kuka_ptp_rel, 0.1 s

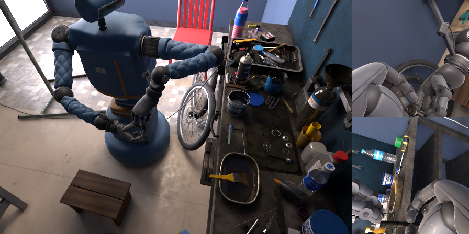R joints 67 -7 -74 68 -70 15 -122, 502 311 85, -42 88 22, 77 47 -43, 0, tips 17 36 108, 24 52 109, 6 45 63, -14 43 56. L joints 137 77 -111 123 93 -61 17, 500 305 146, 0 0 -100, -86 51 0, 24, tips 17 -27 123, 25 -67 124, 6 -67 124, -13 -40 65. Torso joints 213. Camera 1057 563 876, -63 -13 -76, -20 98 0

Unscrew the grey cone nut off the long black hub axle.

L: PTP_REL {A1 -1.85, A2 -0.77, A3 1.27, A4 -3.51, A5 7.08, A6 -0.75, A7 -13.08}
L: GRIP(24.2)
